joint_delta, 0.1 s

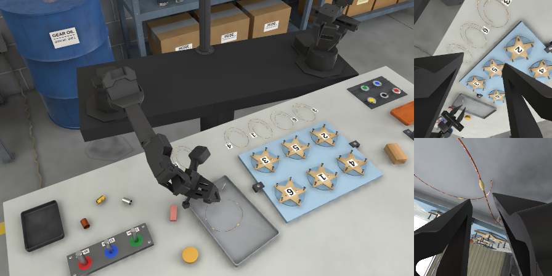R joints 12 53 48 41 71 -131, 630 -222 32, 6 65 -76, -74 -49 -47, 22. L joints 36 -6 82 7 94 -19, 334 241 286, 7 -20 -98, 83 55 -5, 40. Camera 1136 -404 870, -65 20 -73, 29 96 0

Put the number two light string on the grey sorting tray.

R499499484494523520500 L500500500500500500499
